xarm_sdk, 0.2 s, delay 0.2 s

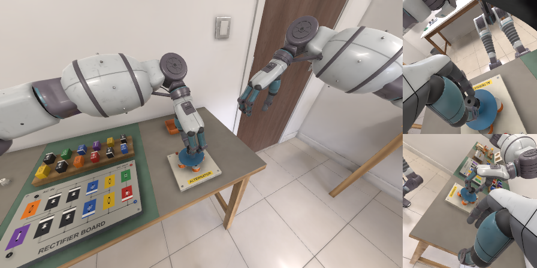R 619 -393 181, 0 0 -100, -3 100 0, 60, tips 21 18 153, 30 98 155, 5 99 154. L 591 -113 97, 1 -2 -100, 96 28 0, 21, tips 21 -35 153, 29 -78 154, 6 -75 153. Base. Head -20 39. Camera 256 -30 431, 73 -27 -63, -35 -94 0
right.set_servo_cartesian([619.4, -392.8, 180.5, -179.9, -0.1, -178.6])
right.set_gripper_position(430)
right.move_thumb(21.4, 17.7, 153.1)
right.move_index(30.1, 98.0, 154.7)
right.move_middle(5.3, 98.6, 154.0)
left.set_servo_cartesian([590.9, -113.2, 97.5, 179.9, 1.0, 106.2])
left.set_gripper_position(149)
left.move_thumb(21.1, -35.4, 152.9)
left.move_index(29.5, -78.0, 154.3)
left.move_middle(6.0, -75.3, 153.3)
base.move(0.0, 0.0, 0.0)
head.move(-20.3, 38.8)

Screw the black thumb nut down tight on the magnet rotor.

right.set_servo_cartesian([618.7, -392.4, 181.4, -179.9, 0.0, -178.6])
right.set_gripper_position(429)
right.move_thumb(21.0, 17.7, 153.0)
right.move_index(30.1, 97.8, 154.7)
right.move_middle(5.4, 98.7, 153.9)
left.set_servo_cartesian([590.2, -112.5, 98.6, 179.8, -0.4, 63.7])
left.set_gripper_position(44)
left.move_thumb(24.5, -48.8, 149.8)
left.move_index(29.5, -70.7, 152.2)
left.move_middle(6.0, -73.4, 152.3)
base.move(0.2, 0.2, 0.0)
